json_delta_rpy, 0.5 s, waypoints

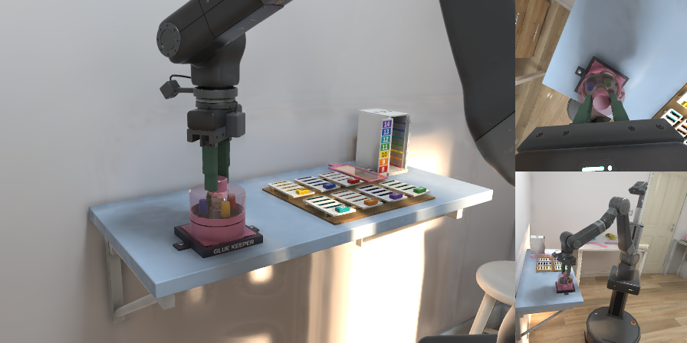R 420 -379 105, 0 0 -100, -41 -91 0, 33. Camera 400 375 333, -6 -96 -27, -100 6 1

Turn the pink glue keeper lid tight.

{"arm": {"position": {"x": 0.0, "y": 0.6, "z": -1.0}, "rotation": {"roll": -0.4, "pitch": 0.2, "yaw": -0.1}, "grip": 0.43}}
